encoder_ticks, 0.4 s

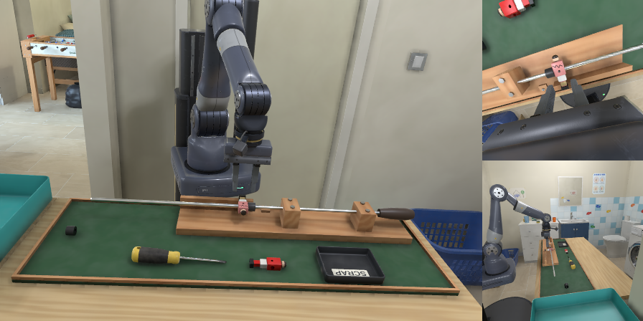R joints -1 21 95 0 64 15, 449 4 895, -1 0 -100, -25 -97 0, 34. Torso joints 386. Base. Camera 1200 -271 1332, -86 30 -42, 29 95 8
2042,2285,3130,2047,2782,2222,34,386,0,0,2048

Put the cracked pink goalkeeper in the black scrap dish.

2042,2317,3161,2047,2719,2222,34,386,0,0,2048
